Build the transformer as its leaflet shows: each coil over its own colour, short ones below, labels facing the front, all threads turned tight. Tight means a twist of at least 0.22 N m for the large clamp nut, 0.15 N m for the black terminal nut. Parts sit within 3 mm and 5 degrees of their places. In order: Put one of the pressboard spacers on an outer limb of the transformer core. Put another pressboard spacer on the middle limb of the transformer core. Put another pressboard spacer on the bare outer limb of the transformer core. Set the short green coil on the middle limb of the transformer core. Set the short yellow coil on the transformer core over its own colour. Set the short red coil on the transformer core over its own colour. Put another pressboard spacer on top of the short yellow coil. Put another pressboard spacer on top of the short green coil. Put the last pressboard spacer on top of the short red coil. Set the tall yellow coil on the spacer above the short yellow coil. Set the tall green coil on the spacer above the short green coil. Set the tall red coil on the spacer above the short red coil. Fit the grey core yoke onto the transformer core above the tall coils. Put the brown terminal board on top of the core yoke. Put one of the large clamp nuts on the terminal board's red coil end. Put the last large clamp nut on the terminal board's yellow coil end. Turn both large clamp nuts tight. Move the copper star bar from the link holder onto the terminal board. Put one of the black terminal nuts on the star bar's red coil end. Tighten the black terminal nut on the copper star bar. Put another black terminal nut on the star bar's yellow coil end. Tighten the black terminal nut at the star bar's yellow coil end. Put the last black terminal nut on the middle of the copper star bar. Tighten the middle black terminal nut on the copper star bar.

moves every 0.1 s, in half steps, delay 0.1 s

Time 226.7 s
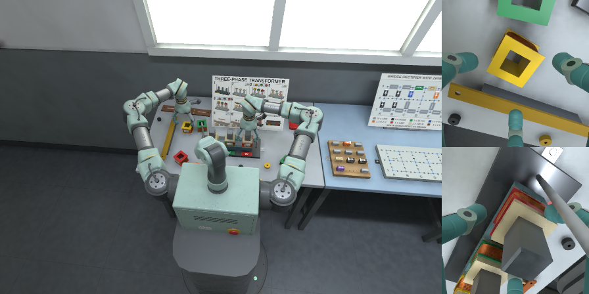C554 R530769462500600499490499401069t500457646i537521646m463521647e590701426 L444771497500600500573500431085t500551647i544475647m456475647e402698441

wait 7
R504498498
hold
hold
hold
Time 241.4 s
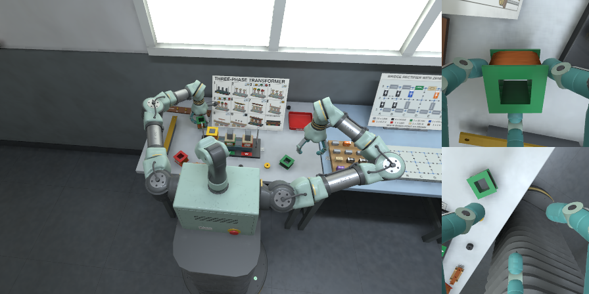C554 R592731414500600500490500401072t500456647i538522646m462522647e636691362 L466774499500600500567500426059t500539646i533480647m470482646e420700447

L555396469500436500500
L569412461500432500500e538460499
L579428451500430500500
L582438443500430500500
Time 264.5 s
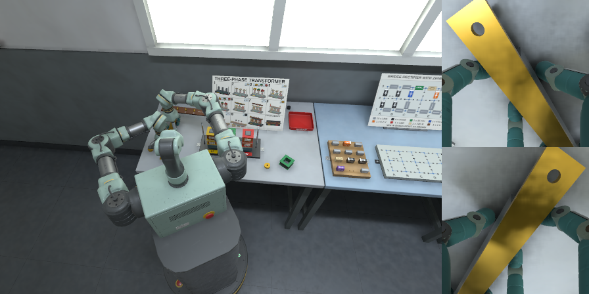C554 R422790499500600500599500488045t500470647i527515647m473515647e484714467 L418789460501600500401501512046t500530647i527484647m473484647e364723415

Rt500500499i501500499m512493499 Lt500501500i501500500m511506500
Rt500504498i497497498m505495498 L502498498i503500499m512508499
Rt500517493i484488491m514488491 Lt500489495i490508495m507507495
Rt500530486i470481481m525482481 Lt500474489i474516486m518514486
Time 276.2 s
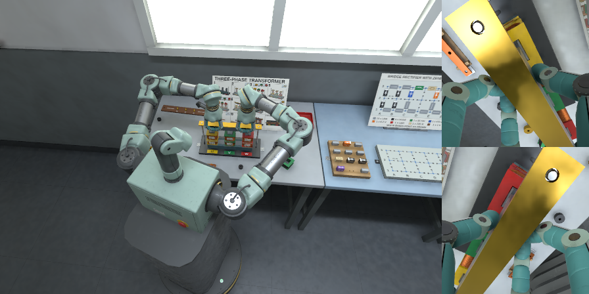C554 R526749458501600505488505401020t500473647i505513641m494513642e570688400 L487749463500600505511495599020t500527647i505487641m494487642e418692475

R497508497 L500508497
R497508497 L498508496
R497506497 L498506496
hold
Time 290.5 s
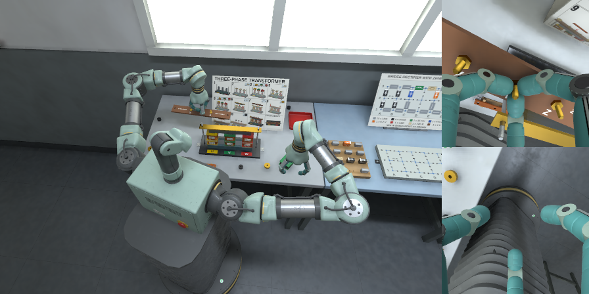C554 R569731389500600500488500401060t500462647i533519647m467519647e594689325 L471745487500600501566500575006t500511633i510494633m491495633e401687475

L583458438500494500500
L584466437500494500500m515507489
L586474435500494500500
L586486435499494499500
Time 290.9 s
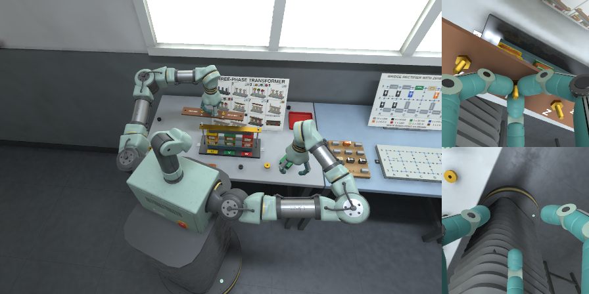C554 R569731389500600500488500401060t500462647i533519647m467519647e594689325 L487738476499600500563500577006t500511633i510494633m491495633e417682473

L583496438
L568506448500496500500
L550508462
L525504479
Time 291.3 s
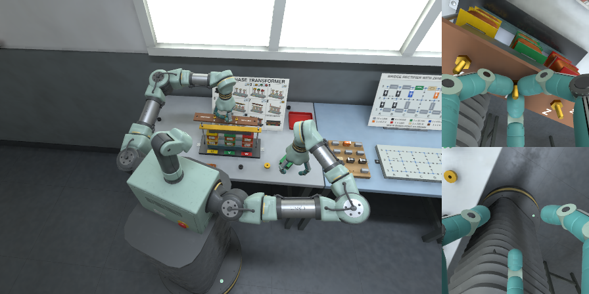C554 R570731388500600500488500401060t500462647i533519647m467519647e594689325 L503737465499600500561501579006t500511633i510494633m491495633e433682470

L508500491500500497500
hold
hold
hold
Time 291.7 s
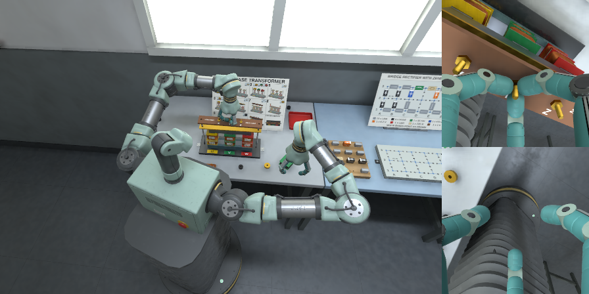C554 R569731389500600500488500401060t500462647i533519647m467519647e594689325 L506738462500600500560500580006t500511633i510494633m491495633e436683469

hold
hold
L497496500
L494496500
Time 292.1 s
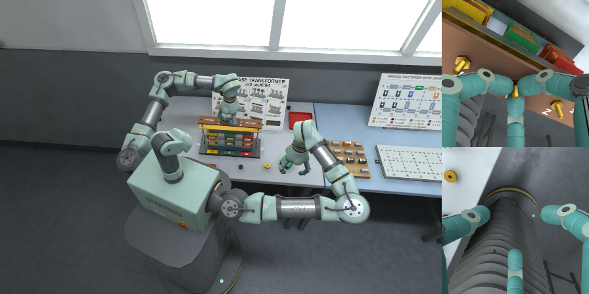C554 R569731389500600500488500401060t500462647i533519647m467519647e594689325 L506738462500600500560500580006t500511633i510494633m491495633e436683469

hold
hold
hold
L497502500
L497506500499500499500
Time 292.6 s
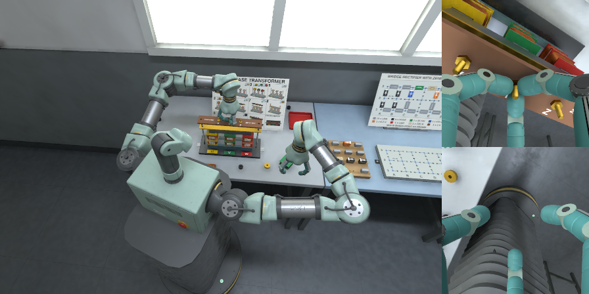C554 R569731389500600500488500401060t500462647i533519647m467519647e594689325 L506738463500600500560500580006t500511633i510494633m491495633e436683469

L497514500496498499500
L497516497
L497514497
L497508497499500499500
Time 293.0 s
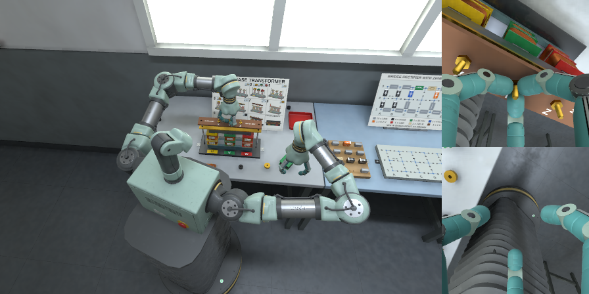C554 R569731389500600500488500401060t500462647i533519647m467519647e594689325 L506741463500600498560501580006t500511633i510494633m491495633e436685470

L497506500
L497506500
L497506500
L497504497i484508486m516506488
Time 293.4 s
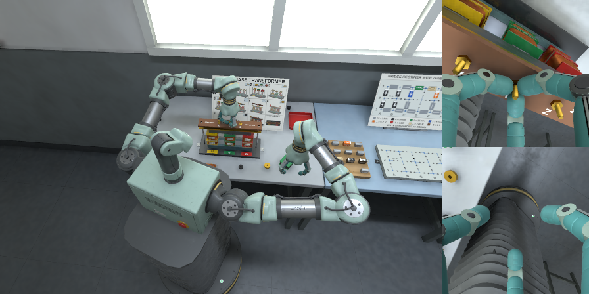C554 R569731389500600500488500401060t500462647i533519647m467519647e594689325 L506743463501600497560502580006t500511633i510494633m491495633e435687470

hold
hold
hold
L497502500
L497508500
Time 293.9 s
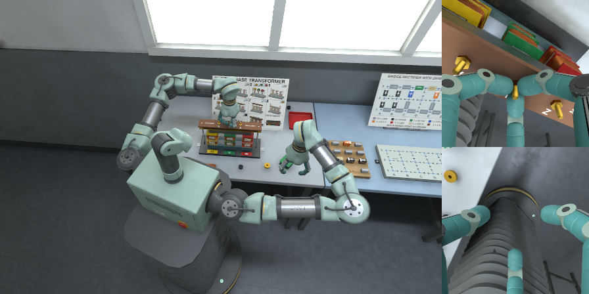C554 R569731389500600500488500401060t500462647i533519647m467519647e594689325 L506744463501600497560502580006t500511633i510494633m491495633e435687471

L497512500
L497512497
L497512497
L497510497e503520503
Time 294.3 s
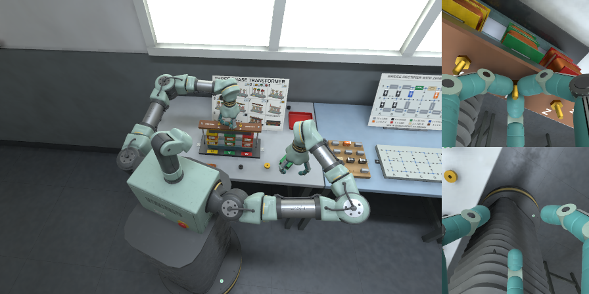C554 R569731389500600500488500401060t500462647i533519647m467519647e594689325 L506746463501600497560502580006t500511633i510494633m491495633e436689471

L497504500e503518503
L497500500e504512501
Le503504500
hold
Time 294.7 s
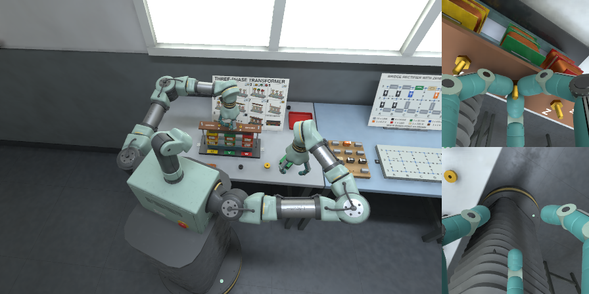C554 R569731389500600500488500401060t500462647i533519647m467519647e594689325 L506748463501600497560502580006t500511633i510494633m491495633e436692471

hold
L497498497
L497502497t500492494i487506490m512505492
Lt500497498i495502497m504502497
Lt500501500i501500500m499500500
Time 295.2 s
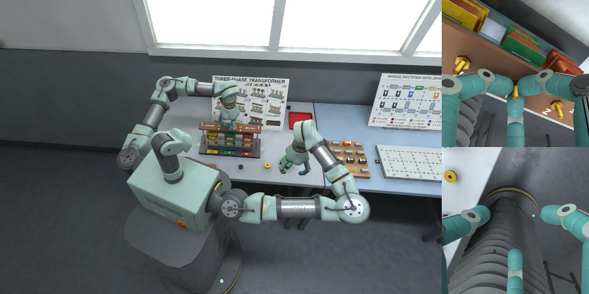C554 R569731389500600500488500401060t500462647i533519647m467519647e594689325 L506749463501600497560502580006t500511633i510494633m491495633e436692472

L497498500t500502500i502499500m498499500
Lt500504500i503498500m497498500
Lt500507500i506496500m493496500
Lt500510500i509495500m490494500
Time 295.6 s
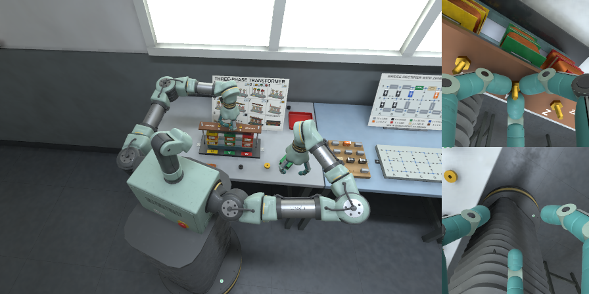C554 R569731388500600500488500401060t500462647i533519647m467519647e594689325 L506749463501600497560502580011t500514633i512493633m489494633e436692472

hold
hold
Li503498500
hold
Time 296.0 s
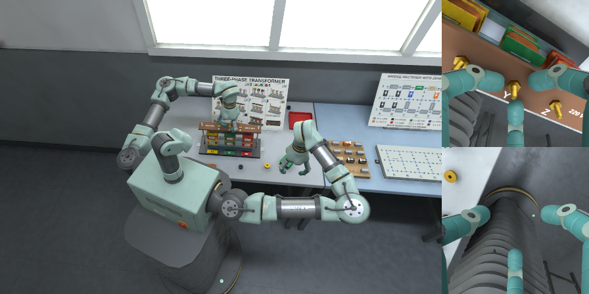C554 R569731388500600500488500401060t500462647i533519647m467519647e594689325 L507749463501600497560502580029t500523633i519489633m480489633e436692472

hold
Li503498500m500500499
hold
hold
Li503498501
hold
Li504498502
L496496499
hold
Li504498502
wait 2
R490512513500488500500t500503499i496498499m504498499 L496476499
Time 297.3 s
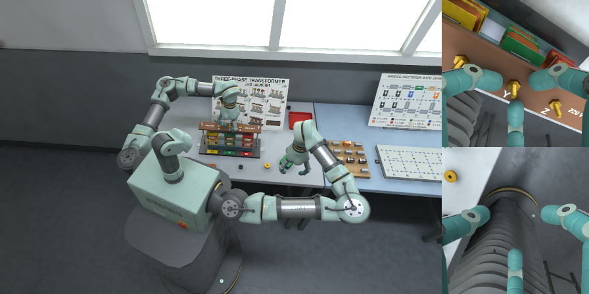C554 R569731388500600500488500401060t500462647i533519647m467519647e594689325 L507749463501600497560502580030t500523633i520489632m480489632e436692471

R485528530500476500500t500512497i485491495m516491495 L493450499
R476552554500458500500t500503499i496498499m505498499 L479418499i501499501
R471570572500446500500t500512497i485491495m515491495 L459400500i498501499
R466582583500438500500t500496502i505503503m494504503 L426402499
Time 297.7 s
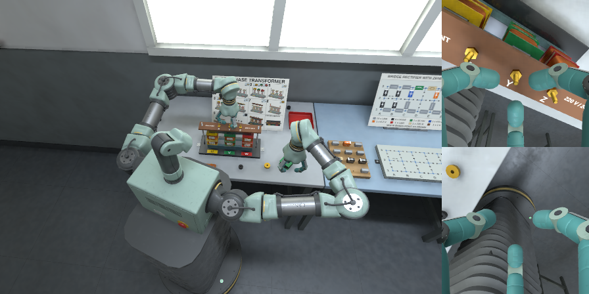C554 R568736394500600500502500400041t500470645i524514644m477513644e595688330 L505741463501600497560502580032t500523633i523487634m480489632e435687471

R466584586501436499500m493504502 L397416499i498501499
R464584587503434500500i509505503 L374436497
R464584587503434500500 L363450497501500501500
R466584586503434500500 L358466499
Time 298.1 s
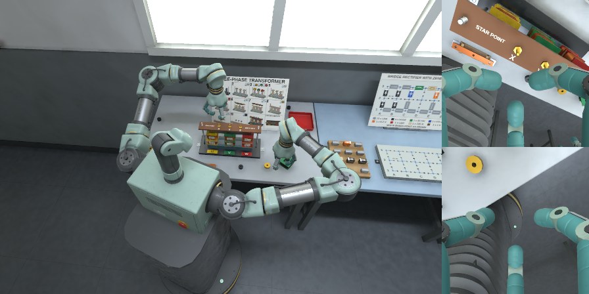C554 R562752410500600499542499409049t500466647i528516647m472516646e595690348 L489725463501600498560501580031t500523633i521488633m480489632e418676471

R467582582503436500500 L357478500501502501500
R472568567501446501500 L357488503
R480550550501460499500 L354496503501500501500
R488526527501478499500 L356508504
